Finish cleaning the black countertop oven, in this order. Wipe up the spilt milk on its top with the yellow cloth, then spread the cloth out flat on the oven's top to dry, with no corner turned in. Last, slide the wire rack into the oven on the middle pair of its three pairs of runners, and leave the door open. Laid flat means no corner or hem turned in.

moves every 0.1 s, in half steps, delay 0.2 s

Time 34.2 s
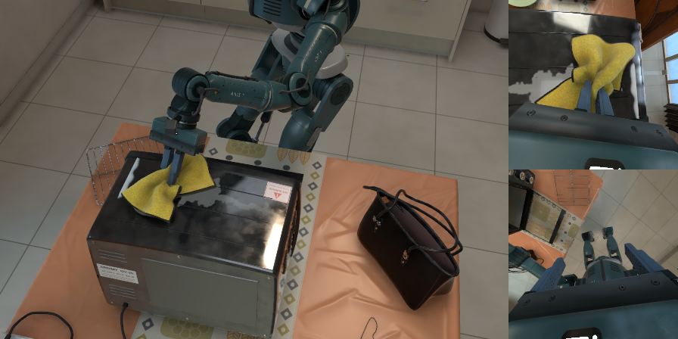C548 R459671605500600500446500584110e464652671 L454742464475584451411500545010e524730527

L447502512492506504500
L449500513492504504500
L450500511492504504500
L457500511495506504500
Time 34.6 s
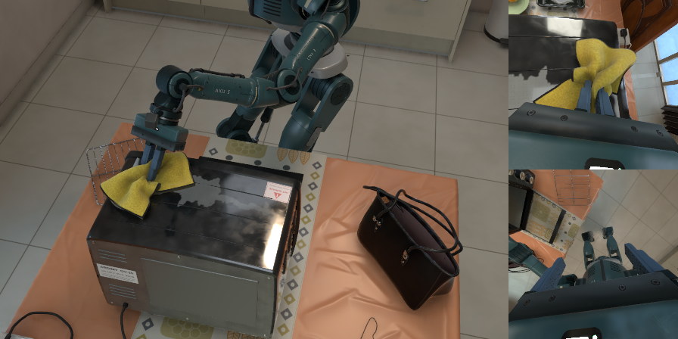C548 R459671605500600500446500584110e464652671 L442743467471580447412500548010e517730531

L467500508495504504500
L480500503
hold
L500500500500502500500
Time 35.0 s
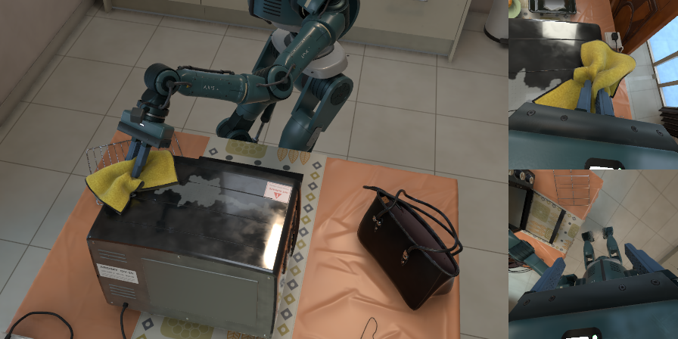C548 R459671605500600500446500584110e464652671 L435743469468577445413500550010e512729534

hold
hold
hold
L500504500
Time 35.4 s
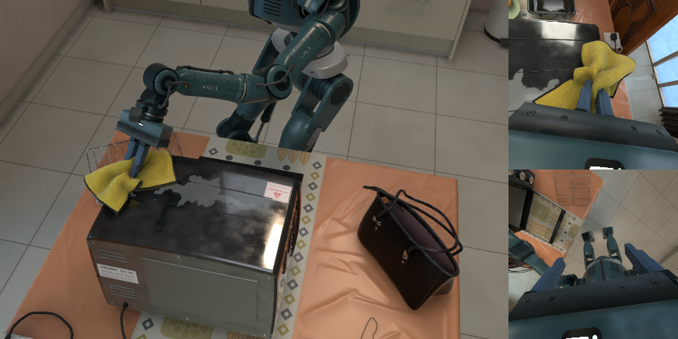C548 R459671605500600500446500584110e464651671 L435742469468577445413500550010e512729533

L498506496
L494504491496500502500
L489502485492500504500
L486502475489498505500
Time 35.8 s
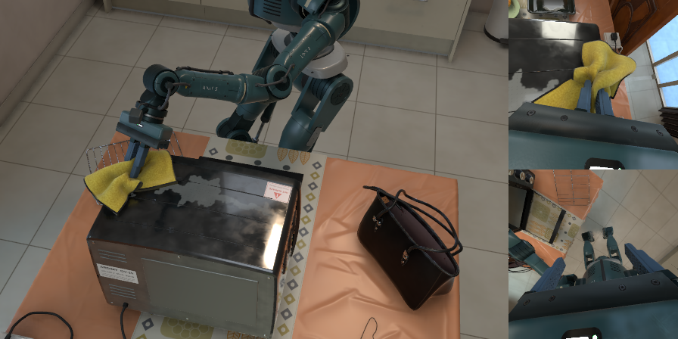C548 R459671605500600500446500584110e464651671 L434743468467576444413500550010e512729534

L486500471491498506500
L488500472492500504500
L492502473
L492502473496500502500
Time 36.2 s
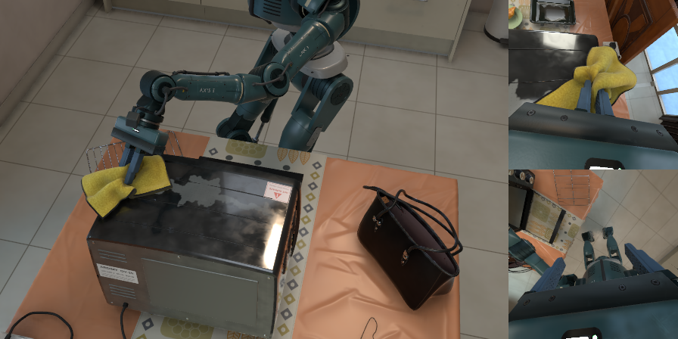C548 R459671605500600500446500584110e464651671 L432743462466571439413500549010e510728535

L495502472
L494502474496500502500
L495502472
L494502471496500502500
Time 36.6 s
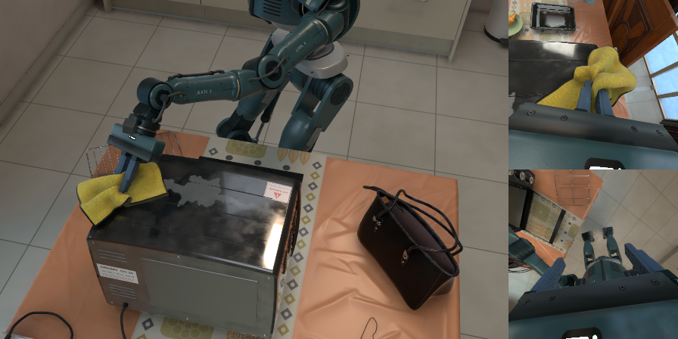C548 R459671605500600500446500584110e464651671 L431743457465570437412500548010e507724537

L497502480
hold
hold
Le495488507
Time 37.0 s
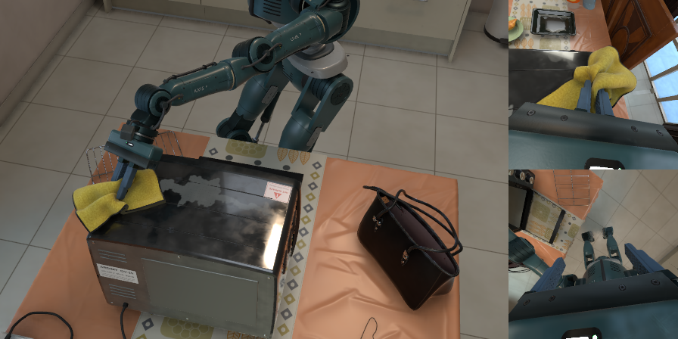C548 R459671605500600500446500584110e464651671 L430743453465568436412500548010e502715541

hold
hold
hold
hold
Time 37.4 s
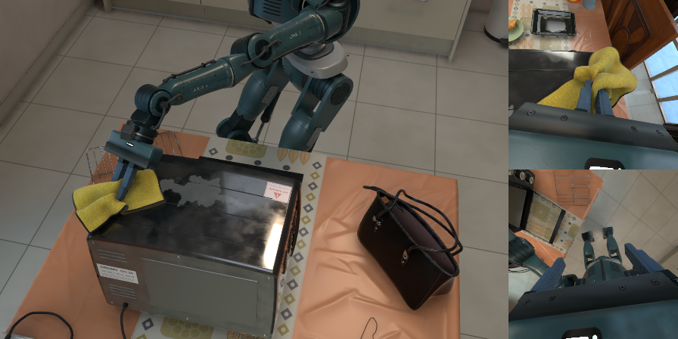C548 R459671605500600500446500584110e464651671 L430743453465568435412500548010e501713542

hold
L500502500
L501504506
L502504514501502498500
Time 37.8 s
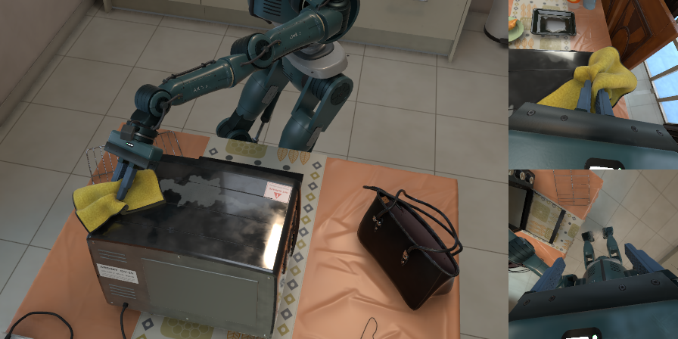C548 R459671605500600500446500584110e464651671 L430743453465568436412500548010e501713542

L507504522503502500500
L506504529504502498500
L505504531
L505504531504500498500
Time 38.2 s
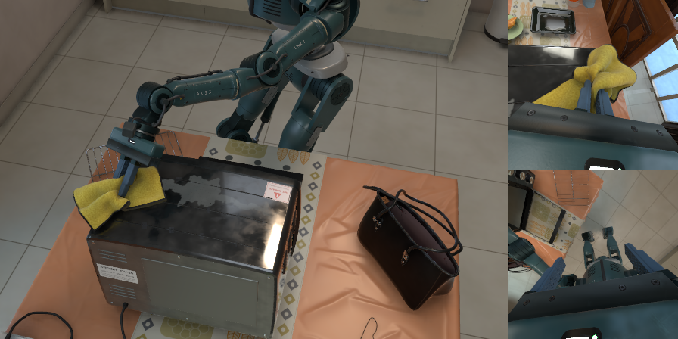C548 R459671605500600500446500584110e464651671 L431743457465569436413500549010e508724536

L506504529
L506504529504502498500
L506504529504502498500
L505506531504502498500
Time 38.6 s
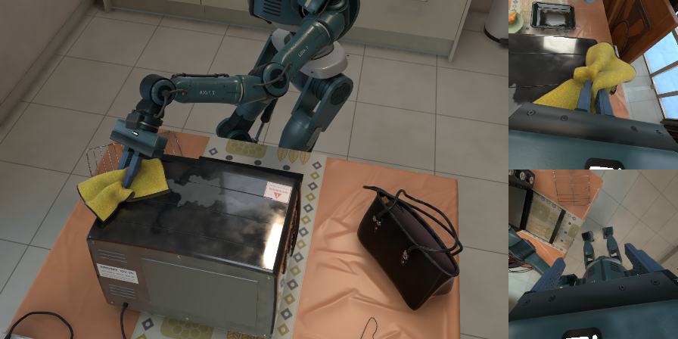C548 R459671605500600500446500584110e464651671 L432743462465570437412500548010e511729535

L505506531505502496500
L506506529505502496500
L505504531504502498500
L505506531506502499500
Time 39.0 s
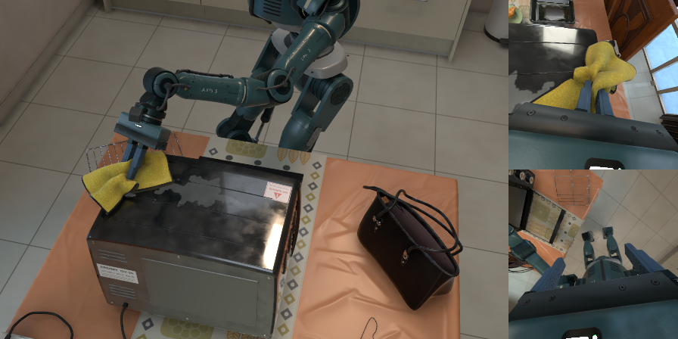C548 R459671605500600500446500584110e464651671 L433744469466572439413500549010e513732534

L505506531507502497500
L506504529
L506504529504502498500
L508506527504502498500
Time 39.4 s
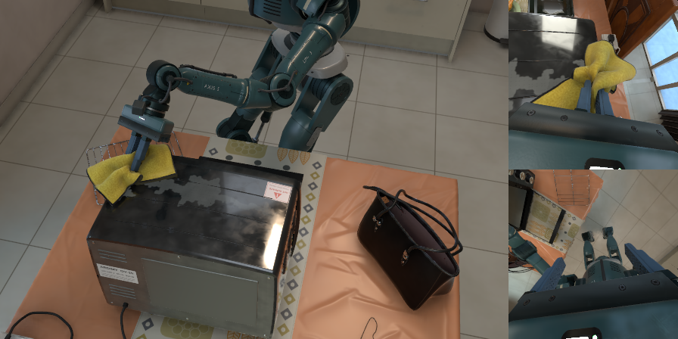C548 R459671605500600500446500584110e464651671 L434744476466574441413500550010e516735533

L513504519505500496500
L522504503505498496500
L536506481507494497500
L545508464507490497500
